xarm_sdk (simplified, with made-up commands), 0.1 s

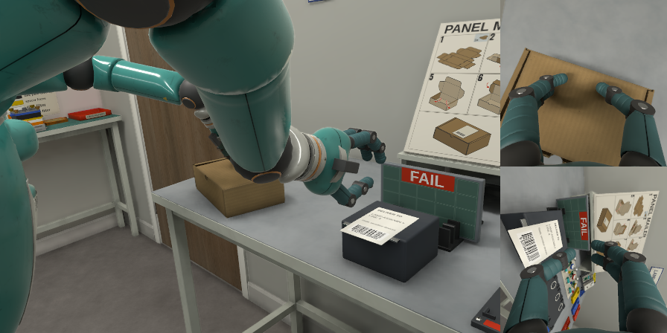R 538 -386 981, 93 2 -37, 37 -1 93, 22, tips 0 -20 145, 12 19 147, -12 19 147. L 660 46 889, 57 2 -82, -1 -100 -3, 52, tips 0 27 143, 12 -31 145, -12 -53 146. Base. Camera 28 -726 1192, 60 74 -31, 75 -65 -9
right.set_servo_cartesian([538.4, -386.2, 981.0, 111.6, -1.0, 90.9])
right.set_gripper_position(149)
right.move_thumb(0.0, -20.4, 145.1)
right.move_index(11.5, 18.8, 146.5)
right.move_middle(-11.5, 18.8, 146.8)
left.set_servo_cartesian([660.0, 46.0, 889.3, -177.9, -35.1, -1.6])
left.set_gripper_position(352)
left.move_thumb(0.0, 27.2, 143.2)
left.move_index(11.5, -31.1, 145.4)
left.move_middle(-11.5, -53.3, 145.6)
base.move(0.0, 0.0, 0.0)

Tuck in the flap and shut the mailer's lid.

right.set_servo_cartesian([539.4, -386.3, 982.1, 111.5, -1.0, 91.0])
right.move_thumb(0.0, -20.5, 145.1)
right.move_index(11.5, 19.4, 147.0)
right.move_middle(-11.5, 19.1, 146.9)
left.set_servo_cartesian([660.8, 43.6, 912.3, -180.2, -35.0, -0.2])
left.set_gripper_position(390)
left.move_thumb(0.0, 44.2, 145.2)
left.move_index(11.5, -43.1, 146.4)
left.move_middle(-11.5, -41.3, 146.6)
